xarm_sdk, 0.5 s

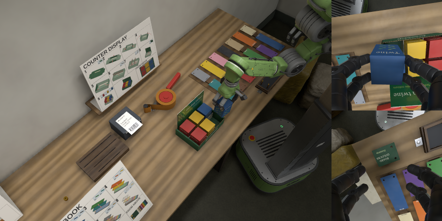R 344 -99 137, 0 0 -100, -10 100 0, 69, tips 18 -43 146, 18 42 146, -18 43 147, -18 -43 146. L 91 517 189, 2 1 -100, -29 96 1, 50, tips 18 34 146, 18 -32 146, -18 -32 146, -18 33 146. Base. Camera -501 1047 1272, 51 -20 -84, -38 -92 -1
right.set_servo_cartesian([344.1, -99.2, 136.7, -179.8, 0.2, -174.3])
right.set_gripper_position(467)
right.move_thumb(18.4, -42.9, 146.3)
right.move_index(18.4, 42.5, 146.3)
right.move_middle(-18.4, 43.0, 146.5)
right.move_ring(-18.4, -42.7, 146.2)
left.set_servo_cartesian([90.8, 516.6, 189.3, 179.7, 1.1, -163.2])
left.set_gripper_position(337)
left.move_thumb(18.4, 33.5, 145.9)
left.move_index(18.4, -32.4, 146.0)
left.move_middle(-18.4, -32.4, 145.8)
left.move_ring(-18.4, 33.5, 145.9)
base.move(0.0, 0.0, 0.0)

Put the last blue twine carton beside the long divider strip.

right.set_servo_cartesian([343.8, -99.2, 136.9, -179.8, 0.2, -174.3])
right.set_gripper_position(472)
right.move_thumb(18.4, -42.1, 146.3)
right.move_index(18.4, 42.4, 146.3)
right.move_middle(-18.4, 43.4, 146.5)
right.move_ring(-18.4, -43.4, 146.2)
left.set_servo_cartesian([91.1, 546.9, 170.2, 179.6, 0.5, -154.3])
left.set_gripper_position(237)
left.move_thumb(18.4, 21.3, 143.3)
left.move_index(18.4, -14.7, 141.5)
left.move_middle(-18.4, -14.6, 141.3)
left.move_ring(-18.4, 15.2, 141.6)
